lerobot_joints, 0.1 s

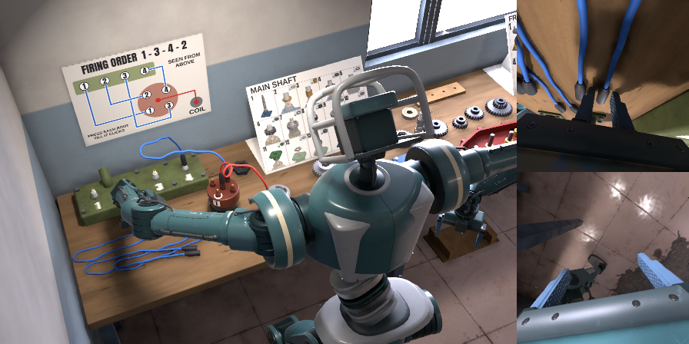R joints 48 101 -115 124 -135 35 -90, 137 -431 695, 0 0 -100, -70 -71 0, 110. L joints 76 54 -109 53 139 -69 68, 496 384 766, -4 -56 -83, 100 -5 -1, 26. Torso joints 362. Base. Camera -785 543 2211, 67 -24 -70, -37 -93 -3
{"right_j1.pos": 48.3, "right_j2.pos": 100.6, "right_j3.pos": -114.6, "right_j4.pos": 124.2, "right_j5.pos": -134.9, "right_j6.pos": 35.3, "right_j7.pos": -89.7, "right_grip.pos": 100, "left_j1.pos": 75.6, "left_j2.pos": 53.7, "left_j3.pos": -108.9, "left_j4.pos": 52.7, "left_j5.pos": 139.0, "left_j6.pos": -69.5, "left_j7.pos": 68.4, "left_grip.pos": 23, "t1.pos": 361.6, "forward.pos": 0.0, "left.pos": 0.0, "turn_left.pos": 0.0}

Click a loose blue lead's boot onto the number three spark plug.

{"right_j1.pos": 48.3, "right_j2.pos": 100.6, "right_j3.pos": -114.6, "right_j4.pos": 124.2, "right_j5.pos": -134.9, "right_j6.pos": 35.3, "right_j7.pos": -89.7, "right_grip.pos": 100, "left_j1.pos": 75.8, "left_j2.pos": 53.8, "left_j3.pos": -108.9, "left_j4.pos": 52.9, "left_j5.pos": 138.9, "left_j6.pos": -69.5, "left_j7.pos": 68.6, "left_grip.pos": 1, "t1.pos": 361.6, "forward.pos": 0.0, "left.pos": 0.0, "turn_left.pos": 0.0}
